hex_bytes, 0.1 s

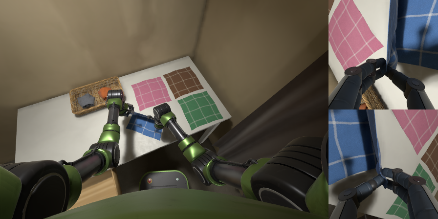R -14 908 394, 8 88 47, 31 -47 83, 0, tips 0 -4 143, 12 6 145, -12 5 145. L -235 908 474, 24 88 41, -31 47 -83, 0, tips 0 4 145, 12 -4 147, -12 -4 147. Base. Head -3 62. Camera 1814, 0 88 47, 100 0 0

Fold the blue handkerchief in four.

7F778C805800800800FFF80080080080080080080080080080788080680A7FC803FFF800800800800800800800800800800800800800800
